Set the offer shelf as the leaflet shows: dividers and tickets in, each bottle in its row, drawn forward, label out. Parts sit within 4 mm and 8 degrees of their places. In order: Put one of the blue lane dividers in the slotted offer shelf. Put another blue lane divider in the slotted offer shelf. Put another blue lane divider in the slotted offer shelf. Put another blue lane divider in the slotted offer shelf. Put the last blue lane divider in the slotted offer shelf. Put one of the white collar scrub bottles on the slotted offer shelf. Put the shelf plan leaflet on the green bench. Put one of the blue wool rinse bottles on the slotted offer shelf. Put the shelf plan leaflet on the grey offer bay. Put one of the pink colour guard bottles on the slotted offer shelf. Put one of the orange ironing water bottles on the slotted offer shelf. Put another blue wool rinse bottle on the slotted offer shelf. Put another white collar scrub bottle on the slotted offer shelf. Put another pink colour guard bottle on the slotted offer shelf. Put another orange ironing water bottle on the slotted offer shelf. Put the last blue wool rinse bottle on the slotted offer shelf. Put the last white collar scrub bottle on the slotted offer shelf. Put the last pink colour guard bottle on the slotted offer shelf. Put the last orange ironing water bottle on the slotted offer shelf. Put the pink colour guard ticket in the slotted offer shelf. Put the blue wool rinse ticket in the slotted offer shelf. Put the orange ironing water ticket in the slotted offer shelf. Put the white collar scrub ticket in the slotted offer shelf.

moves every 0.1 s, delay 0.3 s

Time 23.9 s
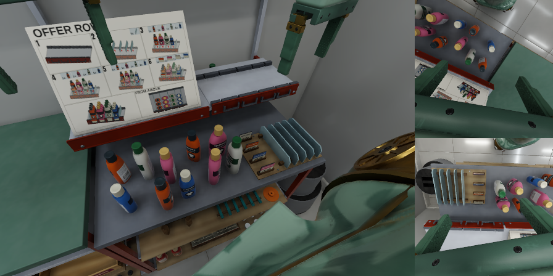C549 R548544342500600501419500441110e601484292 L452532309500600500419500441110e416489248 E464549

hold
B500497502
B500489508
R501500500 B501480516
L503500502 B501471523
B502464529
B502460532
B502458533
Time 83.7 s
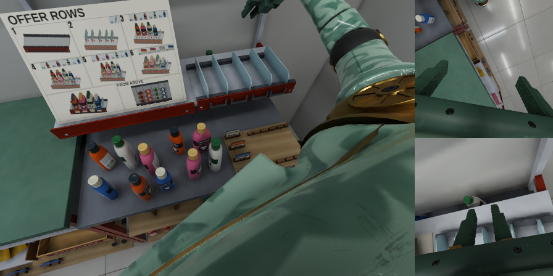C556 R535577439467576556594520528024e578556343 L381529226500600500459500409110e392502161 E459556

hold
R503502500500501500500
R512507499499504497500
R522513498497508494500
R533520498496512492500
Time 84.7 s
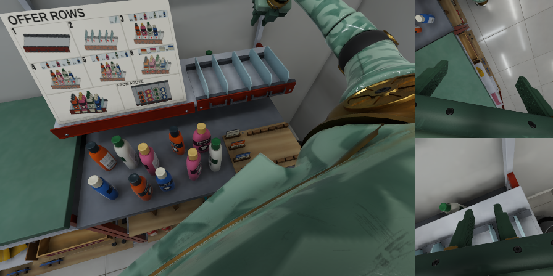C556 R553588438492581558600507505044e584555340 L381530227500600500460500409110e392502161 E459556

R509505499
R503501500
hold
hold
B500500502
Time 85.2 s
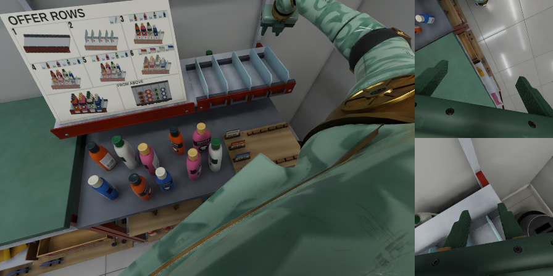C556 R562594438505581558600499493044e587554339 L381530226500600500459500409110e392502161 E459556

B501501512
B502502528
B503502544
B504503556
B504503563
B504503564
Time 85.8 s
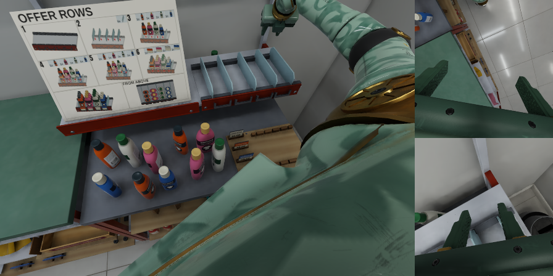C556 R562594438505581558600499493044e586554339 L381529226500600500460500409110e392502161 E459556

B504503559
B503503550
B502502536
B501501518
hold
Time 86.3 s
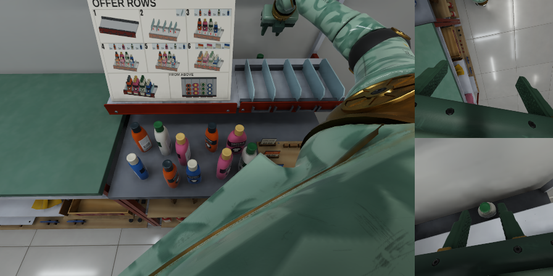C556 R562594438505581558600499493044e586554339 L381530226500600500459500409110e392502161 E459556

hold
hold
hold
hold
hold
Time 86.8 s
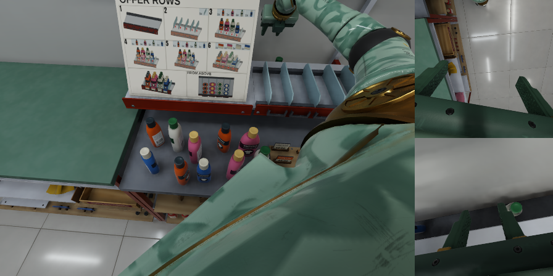C556 R562594438505581558600499493044e586554339 L381529226500600500459500409110e392502161 E459556

R507506499
R515513498
R523519497
R528524497
R530525497500501500500
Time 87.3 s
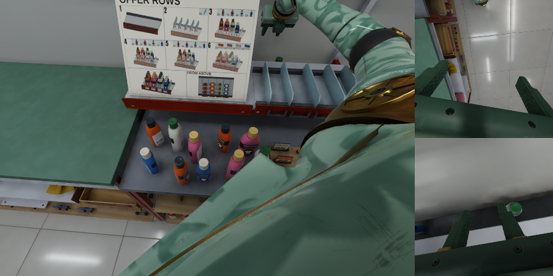C556 R564596438505581558600499493044e588554338 L381530226500600500459500409110e392502161 E459556

R527524497
R520519498
R513514500
R506508500
hold
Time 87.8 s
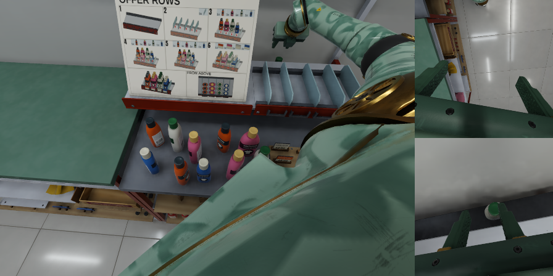C556 R577607436505582558600499492044e592555335 L381529226500600500459500409110e392502161 E459556

hold
hold
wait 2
R500499500
hold
R500499500
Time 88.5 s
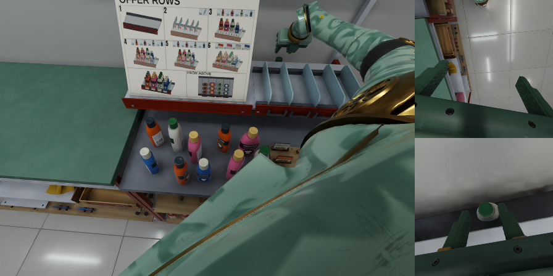C556 R580611436506581558600499492044e592556334 L381530227500600500459500409110e392502161 E459556

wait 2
R500508502
R500516505
R500520506
R501519506
R501517504
R500515503500500500500
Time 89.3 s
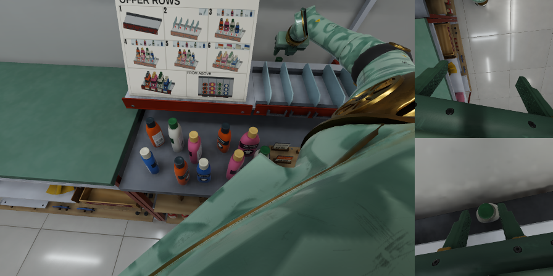C556 R580616438505582558600499492044e589559335 L381530227500600500459500409110e392502161 E459556

R501514503
R501512503
R500507502
hold
hold
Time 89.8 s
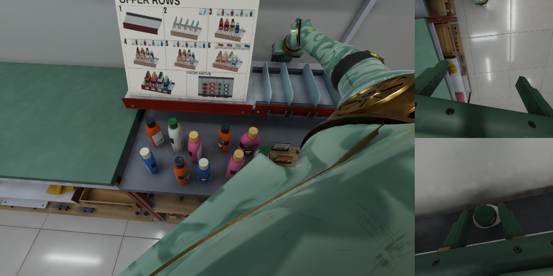C556 R580626440505582557600499493044e581565338 L381530226500600500459500409110e392502161 E459556

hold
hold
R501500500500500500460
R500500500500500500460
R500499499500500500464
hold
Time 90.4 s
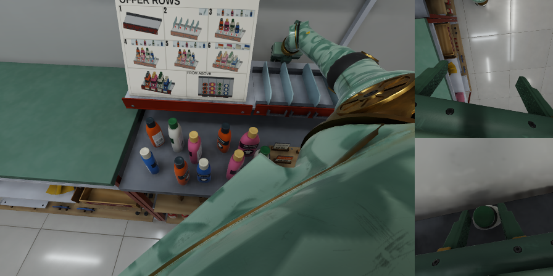C556 R580626440505582557600499493044e581565338 L381530226500600500459500409110e392502161 E459556

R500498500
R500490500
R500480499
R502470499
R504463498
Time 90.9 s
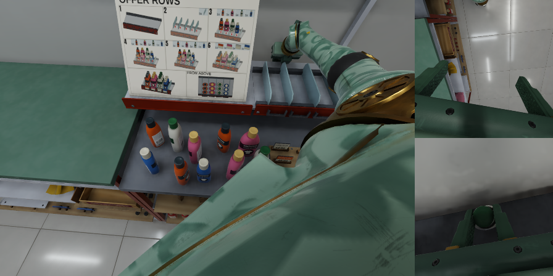C556 R580626440505582557600499492029e581565338 L381529226500600500459500409110e392502161 E459556

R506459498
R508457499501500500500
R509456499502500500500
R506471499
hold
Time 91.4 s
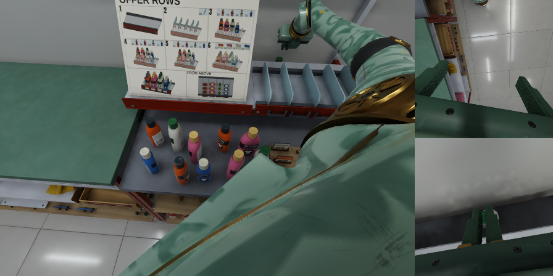C556 R583605440506581558600498492000e590554336 L381530227500600500459500409110e392502161 E459556

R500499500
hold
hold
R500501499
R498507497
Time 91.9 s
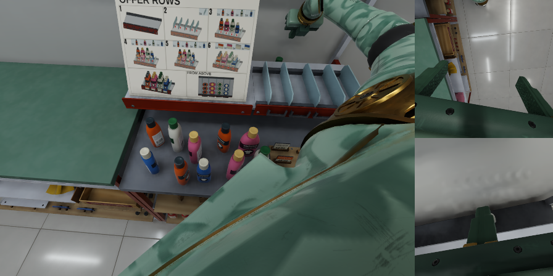C556 R585598440506580559600499492000e593550335 L381530226500600500459500409110e392502161 E459556

R495515495499500500500
R493522493
R492526493499500500540
R494523494499500500540
R496516496499500500540
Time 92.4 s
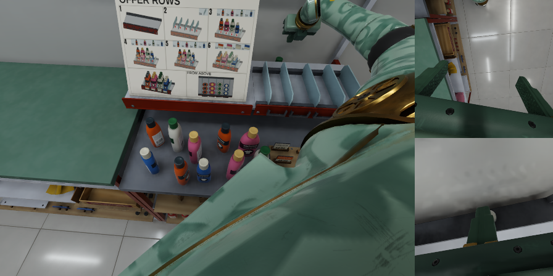C556 R583604438506581558600498492000e593552335 L381530226500600500459500409110e392502161 E459556

R497509498500500500514
hold
hold
hold
hold
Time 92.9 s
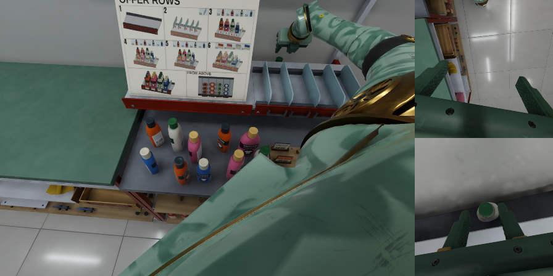C556 R580611436506581558600498492044e592555334 L381530226500600500459500409110e392502161 E459556

hold
hold
hold
R501499499
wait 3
R500508502
R501516505
R501520506
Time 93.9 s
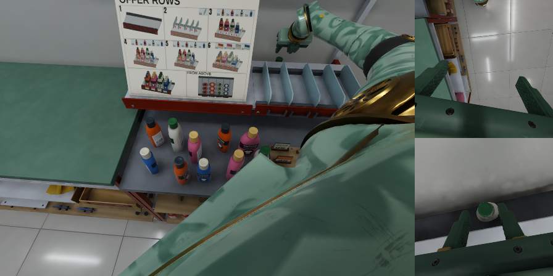C556 R581611436506581558600498492044e593555334 L381530227500600500459500409110e392502161 E459556

R501519506500500500500
R500517505
R500515504500500500500
R500514503
R500513503
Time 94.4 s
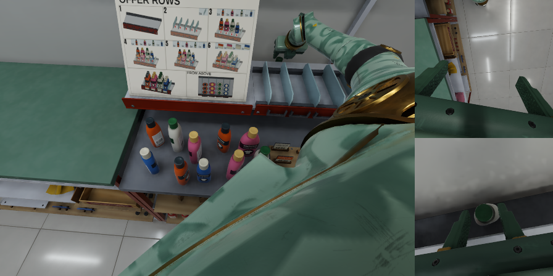C556 R581620438506582557600499492044e587560336 L381530226500600500459500409110e392502161 E459556

R501508502
hold
hold
R500499499
hold
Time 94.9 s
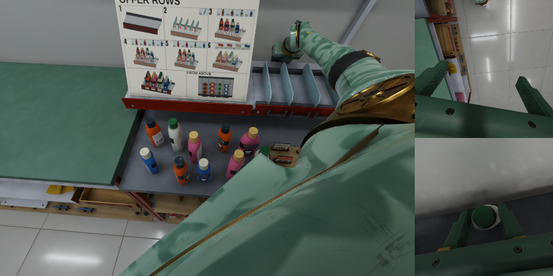C556 R581626440506582557600498492044e581565338 L381530226500600500459500409110e392502161 E459556

hold
R500500500500500500460
R500499500500500500460
R500499500500500500460
R500499500500500500490
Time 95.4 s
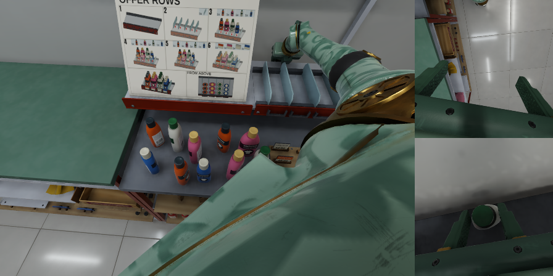C556 R581626440506582557600498492043e581565338 L381530226500600500459500409110e392502161 E459556

R500498499500500500490
R500490499500500500490
R501480499
R502470499
R503463498501501500500
R506458498501503500500
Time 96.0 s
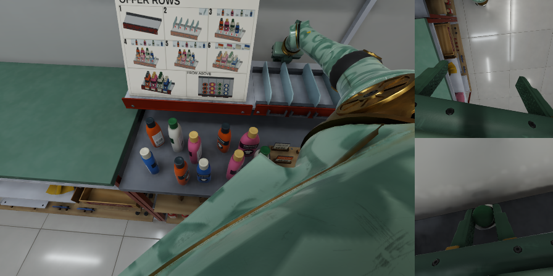C556 R581624440506582557600498492029e583562337 L381529226500600500459500409110e392502161 E459556

R508455498501504500500
R509454499502504501500
R509453499503504500500
R509454496503505500500
R510454491502505500500
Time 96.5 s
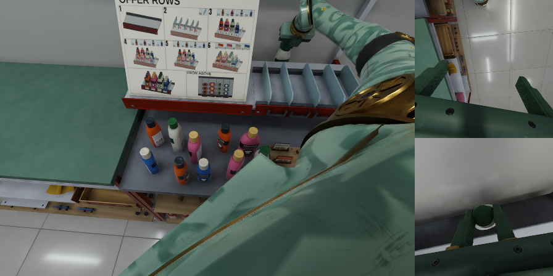C556 R583605439508581557599498488029e590553336 L381529226500600500459500409110e392502161 E459556

R510455481501504500500
R509456470500504500500
R508462458499504500500
R511467449498504500500
R514474444497504501500
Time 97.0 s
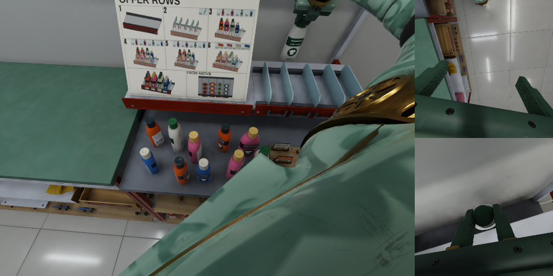C556 R589581435513579560598499480029e599535331 L381530226500600500459500409110e392502160 E459556

R514481442497503501500
R514488440498503500500
R514492439
R513494440499502500500
R512496442499502500500
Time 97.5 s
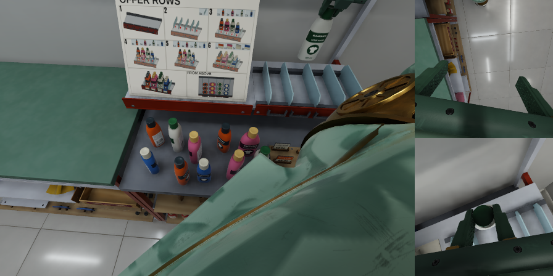C556 R594564409516580557596499474029e607502310 L381530227500600500459500409110e392502161 E459556

R511499450499502500500e505495453
R509502460e508507461
R506508475e507510476
R503512487
R501508495
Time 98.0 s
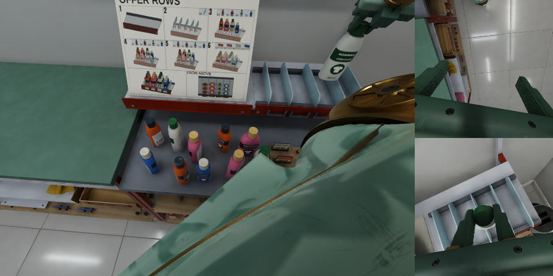C556 R601562376519581556595499470029e612494277 L381530227500600500460500409110e392502161 E459556

hold
hold
hold
R499507499
R498516498
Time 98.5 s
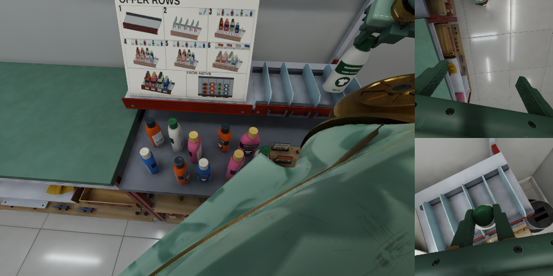C556 R603565370519581555595499470029e613496274 L381529226500600500459500409110e392502161 E459556

R498524498
R500527499
R500522499
R500516499
R499511499
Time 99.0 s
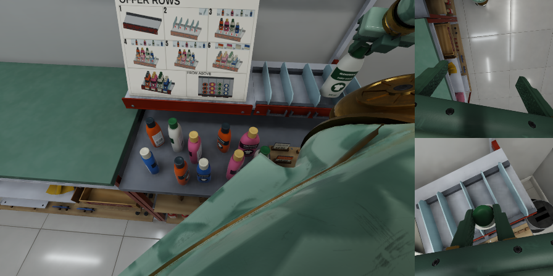C556 R602573370519581556595499470029e615500277 L381529226500600500459500409110e392502161 E459556

R499508499
hold
R500501499
hold
hold
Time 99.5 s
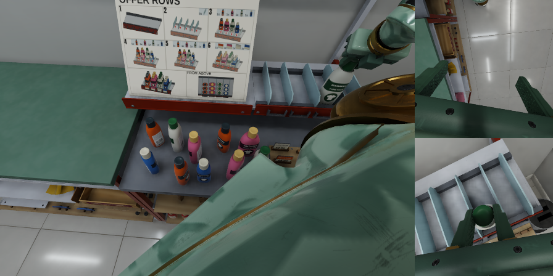C556 R602581370519581556595499470029e616502279 L381529226500600500459500409110e392502161 E459556

R500499500500500500500
hold
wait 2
R500500500500500500513
hold
hold
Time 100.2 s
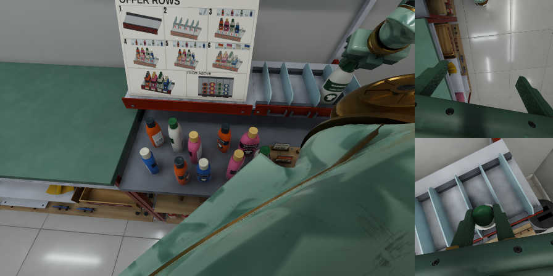C556 R602581370519581556595499470029e616502279 L381529226500600500459500409110e392502161 E459556

hold
hold
hold
R500489499
R500478499
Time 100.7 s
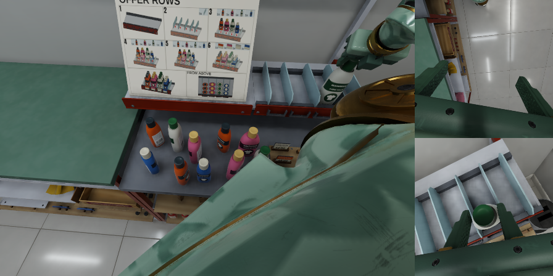C556 R602581370519581556595499470042e616502279 L381529226500600500459500409110e392502161 E459556

R500474500498497502500
R499474502497492505500
R497477504495486509500
R497479506494481512490
R497479509496476515500
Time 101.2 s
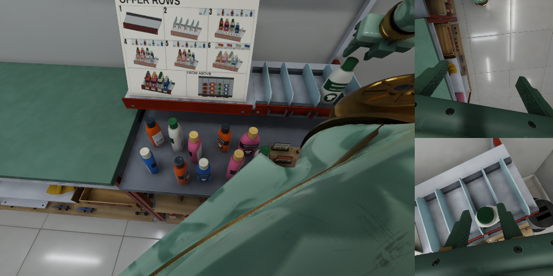C556 R602572370515582555596500473042e615498277 L381530227500600500460500409110e392502161 E459556

R496479511498474516500
R495478512500472517500
R495477512502472518500
R496477513505474518500
R498476514508475518500
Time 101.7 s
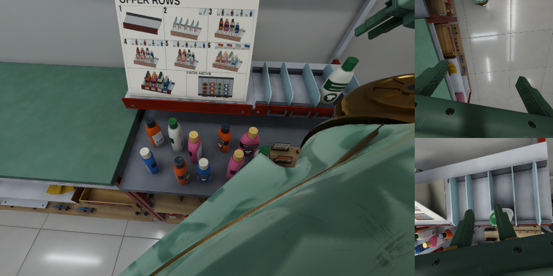C556 R600560374474585546596524512032e618505275 L381529227500600500459500409110e392502161 E459556

R499476514510476518500
R499477514511478518500
R499479514512482517500
R500481512512485516500
R500486509509489512500
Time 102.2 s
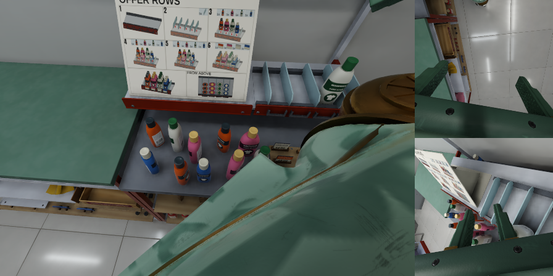C556 R599546382425559530563549560032e619520296 L381529226500600500459500409110e392502161 E459556

R500491506506493508500
R500497503503497503500
hold
R500500499500500500500
hold
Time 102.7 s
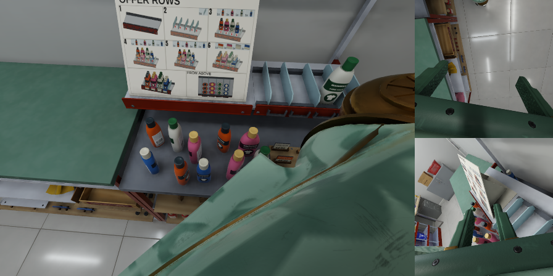C556 R599539386411539522541549577032e615525309 L381529226500600500459500409110e392502161 E459556

hold
B503502504
B508506512
B514510520
B519513527
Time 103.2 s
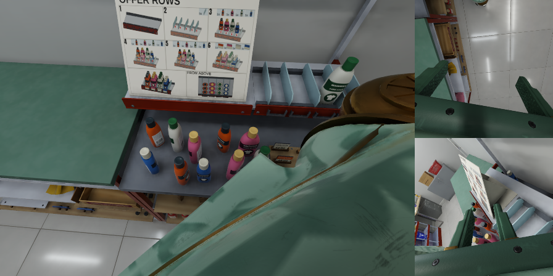C556 R599539386410538522540549577032e614525309 L381529226500600500460500409110e392502161 E459556

B523516533
B527519538
B530522542
B532523545
B533523547
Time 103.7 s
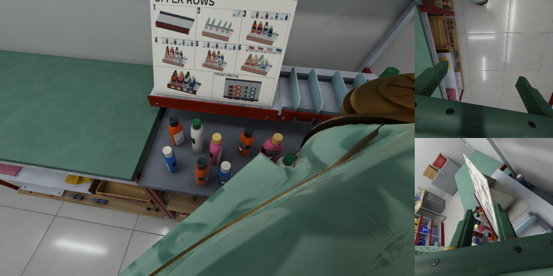C556 R599539386410539522540549577032e618525307 L381529226500600500459500409110e393502162 E459556

B532523546
B530522544
B528520540
B525518535
B520514529
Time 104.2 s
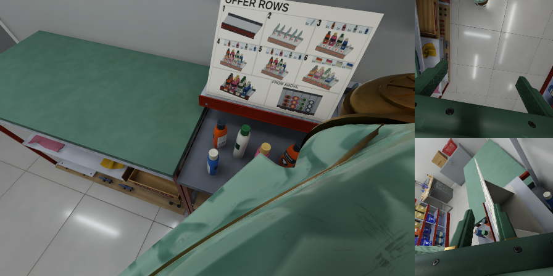C556 R599539386411539522540549577032e615525309 L381530226500600500459500409110e392502160 E459556

B515511522
B510507513
B504503506
hold
hold
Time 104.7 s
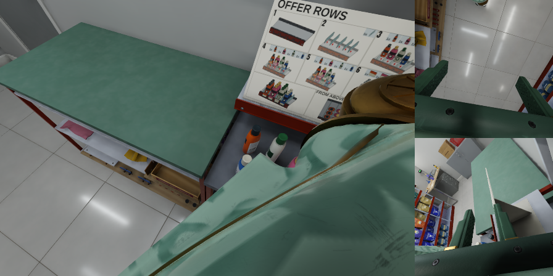C556 R599539386411539522541549577032e615525309 L381530227500600500459500409110e393502161 E459556

hold
hold
hold
hold
hold
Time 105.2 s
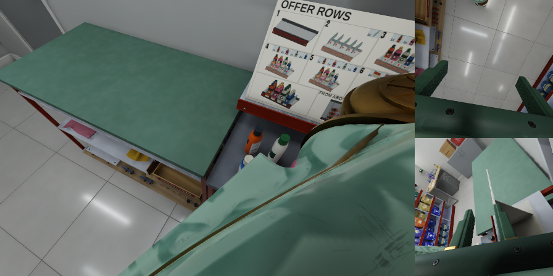C556 R599539386411539522541549577032e615525309 L381530226500600500459500409110e392502161 E459556

R499509498499499498500
R497518496498497495500
R496521494497496494500
R496522494496496493500
R497523494497496493500
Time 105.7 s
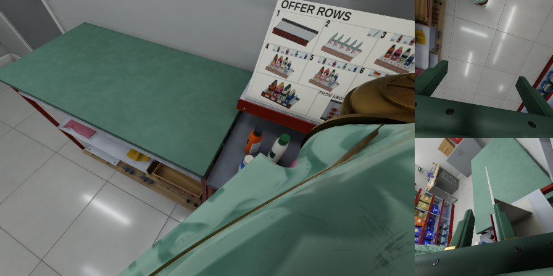C556 R598543385411542520541549577032e615525309 L381529226500600500459500409110e392502161 E459556

R496523494497496493500
R497520495497497494500
R498517495497497495500
R499509497
R499503499
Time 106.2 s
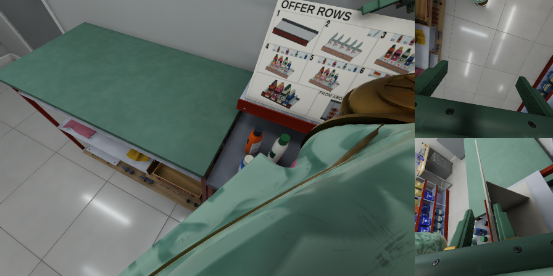C556 R596555382416553511541549577032e615525309 L381529226500600500459500409110e392502161 E459556

hold
hold
R500501501500501501468
hold
hold
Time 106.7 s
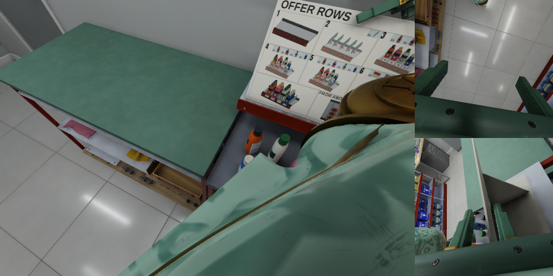C556 R596557381418556508541549577032e615524309 L381530227500600500459500409110e392502161 E459556

R500500500
R500499500
R501493500501500500500
R501487500
R499483499
